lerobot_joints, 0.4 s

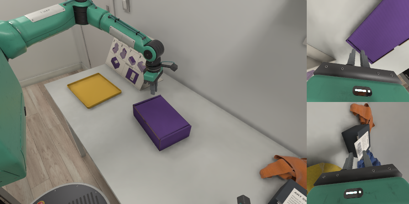R joints 88 68 -119 92 0 -23 7, 712 -508 86, 87 -3 -50, 50 7 86, 30. L joints 98 31 -111 92 94 -72 7, 635 144 132, 5 0 -100, -79 -61 -4, 16. Torso joints 643. Base. Camera 294 -460 660, 37 66 -65, 88 -47 2
{"right_j1.pos": 87.6, "right_j2.pos": 68.4, "right_j3.pos": -119.3, "right_j4.pos": 92.3, "right_j5.pos": 0.0, "right_j6.pos": -23.1, "right_j7.pos": 6.6, "right_grip.pos": 27, "left_j1.pos": 98.0, "left_j2.pos": 30.9, "left_j3.pos": -110.5, "left_j4.pos": 92.0, "left_j5.pos": 94.0, "left_j6.pos": -72.1, "left_j7.pos": 7.1, "left_grip.pos": 14, "t1.pos": 643.3, "forward.pos": 0.0, "left.pos": 0.0, "turn_left.pos": 0.0}

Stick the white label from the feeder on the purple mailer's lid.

{"right_j1.pos": 87.4, "right_j2.pos": 66.6, "right_j3.pos": -119.0, "right_j4.pos": 90.1, "right_j5.pos": 0.8, "right_j6.pos": -22.5, "right_j7.pos": 6.6, "right_grip.pos": 27, "left_j1.pos": 98.1, "left_j2.pos": 30.9, "left_j3.pos": -110.5, "left_j4.pos": 92.1, "left_j5.pos": 93.9, "left_j6.pos": -72.2, "left_j7.pos": 7.1, "left_grip.pos": 14, "t1.pos": 643.3, "forward.pos": 0.1, "left.pos": 0.0, "turn_left.pos": 0.0}
